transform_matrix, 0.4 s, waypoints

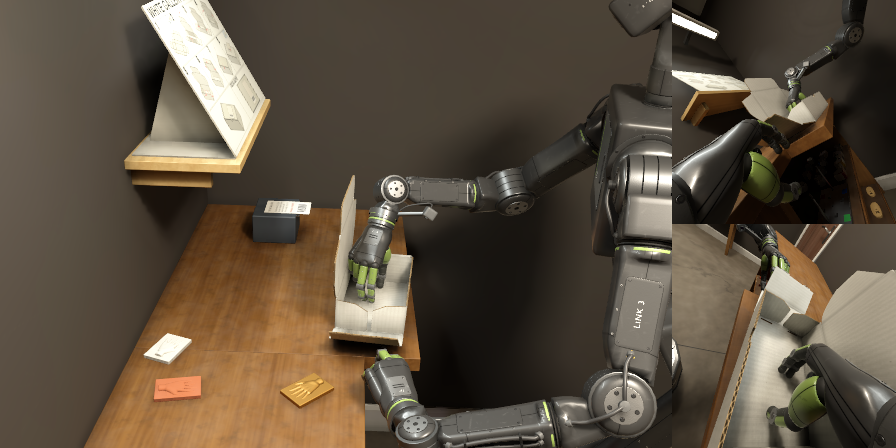R 511 -23 817, -1 0 -100, 16 99 0, 50, tips 15 13 124, 24 78 125, 6 79 125, -10 41 66, -21 39 59. L 409 266 794, 36 -63 -68, -35 58 -73, 51, tips 15 -13 125, 24 -79 126, 6 -79 126, -10 -40 66, -21 -39 60. Base. Camera 204 1295 1593, 26 -87 -42, -95 -30 3
right matrix: -0.987 0.163 -0.006 0.511 0.163 0.987 0.002 -0.023 0.006 0.001 -1.000 0.817; gripper: 0.050; thumb: 0.015 0.013 0.124; index: 0.024 0.078 0.125; middle: 0.006 0.079 0.125; ring: -0.010 0.041 0.066; little: -0.021 0.039 0.059
left matrix: -0.862 -0.355 0.361 0.409 -0.506 0.585 -0.634 0.266 0.014 -0.730 -0.684 0.794; gripper: 0.051; thumb: 0.015 -0.013 0.125; index: 0.024 -0.079 0.126; middle: 0.006 -0.079 0.126; ring: -0.010 -0.040 0.066; little: -0.021 -0.039 0.060
base: 0.000 0.000 0.000

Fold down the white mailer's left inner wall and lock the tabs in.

right matrix: -0.984 0.163 -0.074 0.510 0.163 0.987 0.006 -0.025 0.074 -0.006 -0.997 0.805; thumb: 0.015 0.015 0.124; index: 0.024 0.080 0.125; middle: 0.006 0.080 0.125; little: -0.021 0.039 0.060
left matrix: -0.862 -0.428 0.272 0.422 -0.507 0.716 -0.479 0.227 0.010 -0.551 -0.835 0.855; gripper: 0.045; thumb: 0.015 -0.016 0.124; index: 0.024 -0.077 0.125; middle: 0.006 -0.077 0.125; little: -0.021 -0.039 0.059
